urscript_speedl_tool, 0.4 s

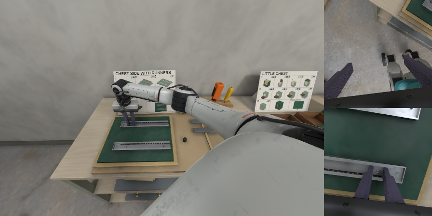R -193 519 445, 0 100 0, -100 0 -2, 24. L -349 215 -32, 0 100 0, 78 0 63, 128. Base. Head -39 41. Camera 1361, 0 66 75, 100 0 0

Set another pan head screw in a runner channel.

speedl(in_tool([0.000, -0.002, -0.044, 0.00, 0.00, 0.00]), a=5) # right
rq_move(207) # right
speedl(in_tool([0.000, 0.000, 0.000, 0.00, 0.00, 0.00]), a=5) # left
rq_move(0) # left
set_base([0.000, 0.000, 0.000])
set_head([0.00, 0.00])
